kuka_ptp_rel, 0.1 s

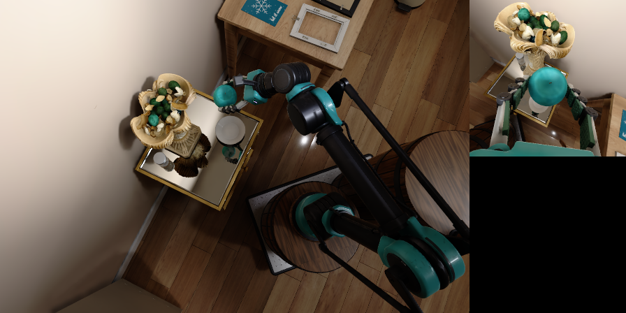R joints 81 -14 100 35 66 120, 419 -497 385, 58 -32 -75, -48 -88 0, 73. Camera 523 -132 1294, -7 -19 -98, -94 33 0

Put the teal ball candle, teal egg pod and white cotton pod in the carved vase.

PTP_REL {A1 -2.33, A2 0.35, A3 -2.12, A4 -0.86, A5 -1.79, A6 2.75}
GRIP(67.4)
